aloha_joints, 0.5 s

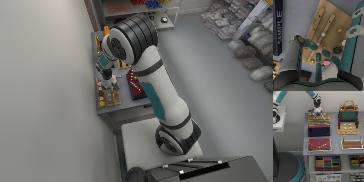R joints -31 37 108 0 35 -32, 497 259 57, 0 0 -100, 46 89 0, 18, tips 0 -17 133, 113 -36 129, 10 14 133, -10 14 133, -113 -37 129. Torso joints 755. Base. Head -12 60. Camera 8 176 824, 49 -10 -87, -21 -98 0
[-0.534, 0.648, 1.889, -0.001, 0.606, -0.562, 0.12, 0.000, -0.017, 0.133, 0.113, -0.036, 0.129, 0.010, 0.014, 0.133, -0.010, 0.014, 0.133, -0.113, -0.037, 0.129, 0.755, 0.000, 0.000, 0.000, -0.207, 1.048]

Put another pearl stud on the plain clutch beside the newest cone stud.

[-0.533, 0.680, 1.884, 0.003, 0.573, -0.567, 0.12, 0.000, -0.018, 0.133, 0.112, -0.036, 0.130, 0.010, 0.014, 0.133, -0.009, 0.013, 0.132, -0.112, -0.037, 0.129, 0.755, 0.000, 0.000, 0.000, -0.207, 1.048]
